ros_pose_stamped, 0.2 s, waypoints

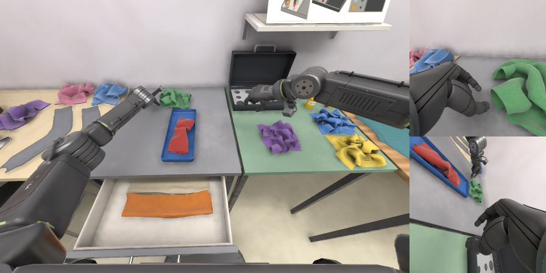R 582 -183 922, 34 0 -94, 46 87 17, 17, tips 13 18 104, 13 60 105, 5 36 62, -9 34 55, -18 33 50. L 772 258 809, 44 -26 -86, -69 -71 -14, 13, tips 13 -21 105, 13 -57 106, 6 -37 62, -8 -34 56, -18 -33 50. Base. Head 0 49. Camera 132 0 1268, 66 0 -75, 0 -100 0
right_pose: {position: {x: 0.5820, y: -0.1833, z: 0.9221}, orientation: {x: 0.248, y: 0.953, z: 0.045, w: 0.169}}
right_gripper: {position: 0.0175}
right_thumb: {thumb_x: 0.0125, thumb_y: 0.0183, thumb_z: 0.1043}
right_index: {index_x: 0.0131, index_y: 0.0605, index_z: 0.1055}
right_middle: {middle_x: 0.0051, middle_y: 0.0363, middle_z: 0.0622}
right_ring: {ring_x: -0.0087, ring_y: 0.0343, ring_z: 0.0551}
right_little: {little_x: -0.0183, little_y: 0.0329, little_z: 0.0500}
left_pose: {position: {x: 0.7721, y: 0.2576, z: 0.8089}, orientation: {x: 0.885, y: -0.380, z: 0.265, w: 0.036}}
left_gripper: {position: 0.0133}
left_thumb: {thumb_x: 0.0128, thumb_y: -0.0211, thumb_z: 0.1047}
left_index: {index_x: 0.0129, index_y: -0.0573, index_z: 0.1056}
left_middle: {middle_x: 0.0056, middle_y: -0.0367, middle_z: 0.0623}
left_ring: {ring_x: -0.0083, ring_y: -0.0336, ring_z: 0.0558}
left_little: {little_x: -0.0181, little_y: -0.0329, little_z: 0.0503}
base: {forward: 0.0000, left: 0.0000, turn_left: 0.000}
head: {pan: 0.001, tilt: 0.852}

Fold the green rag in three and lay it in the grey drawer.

right_pose: {position: {x: 0.5821, y: -0.1829, z: 0.9222}, orientation: {x: 0.248, y: 0.953, z: 0.046, w: 0.168}}
right_gripper: {position: 0.0185}
right_thumb: {thumb_x: 0.0120, thumb_y: 0.0177, thumb_z: 0.1047}
right_index: {index_x: 0.0130, index_y: 0.0606, index_z: 0.1054}
right_middle: {middle_x: 0.0047, middle_y: 0.0366, middle_z: 0.0629}
right_ring: {ring_x: -0.0087, ring_y: 0.0342, ring_z: 0.0543}
right_little: {little_x: -0.0178, little_y: 0.0333, little_z: 0.0499}
left_pose: {position: {x: 0.7952, y: 0.2466, z: 0.7977}, orientation: {x: 0.886, y: -0.379, z: 0.266, w: 0.035}}
left_gripper: {position: 0.0130}
left_thumb: {thumb_x: 0.0128, thumb_y: -0.0211, thumb_z: 0.1039}
left_index: {index_x: 0.0128, index_y: -0.0566, index_z: 0.1056}
left_middle: {middle_x: 0.0055, middle_y: -0.0367, middle_z: 0.0616}
left_ring: {ring_x: -0.0084, ring_y: -0.0343, ring_z: 0.0551}
left_little: {little_x: -0.0179, little_y: -0.0330, little_z: 0.0504}
base: {forward: 0.0005, left: -0.0003, turn_left: 0.000}
head: {pan: -0.003, tilt: 0.852}
